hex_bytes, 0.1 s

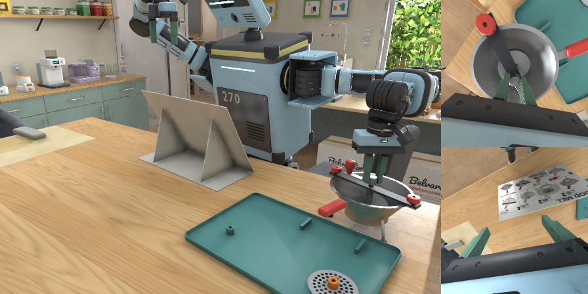R -198 55 1227, 0 100 0, 70 0 -72, 110. L 382 363 763, 0 100 1, -100 0 3, 20. Base. Camera 498, 0 35 94, 100 0 0

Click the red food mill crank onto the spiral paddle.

8008008008008008000008007FE810800800800A1E800800800
